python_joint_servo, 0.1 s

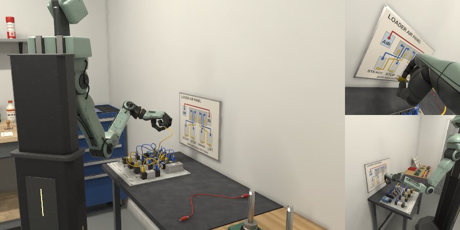R joints 5 24 98 -59 -86 61, 676 -253 189, 23 -46 -86, 12 -86 49, 0, tips 23 43 127, 24 69 130, 8 55 76, -13 52 68. Torso joints 668. Base. Camera -1187 -768 651, 95 24 -19, 25 -97 0
arm.servo_j([0.091, 0.427, 1.716, -1.032, -1.497, 1.057])
arm.gripper.move(0.000)
arm.move_thumb(0.023, 0.043, 0.127)
arm.move_index(0.024, 0.069, 0.130)
arm.move_middle(0.008, 0.055, 0.076)
arm.move_ring(-0.013, 0.052, 0.068)
torso.move(0.668)
base.move(0.000, 0.000, 0.000)

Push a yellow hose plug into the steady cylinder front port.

arm.servo_j([-0.041, 0.355, 1.826, -1.139, -1.575, 0.811])
arm.move_thumb(0.024, 0.055, 0.121)
arm.move_index(0.026, 0.057, 0.124)
